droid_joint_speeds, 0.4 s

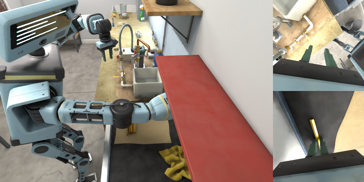R joints 104 33 -93 32 -74 77 -81, 670 -403 16, 16 22 -96, -97 23 -11, 11. L joints 129 28 -89 102 111 -97 -1, 429 98 210, 0 0 -100, -97 -25 0, 41. Torso joints 475. Base. Camera 201 -816 746, 32 67 -67, 90 -43 0

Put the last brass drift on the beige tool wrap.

[0.13, 0.55, -0.08, 1.14, -0.21, -0.31, 0.62, 1.00, 0.00, 0.00, 0.00, 0.00, 0.00, 0.00, 0.00, 0.63, 0.000, 0.000, 0.000, 0.000]
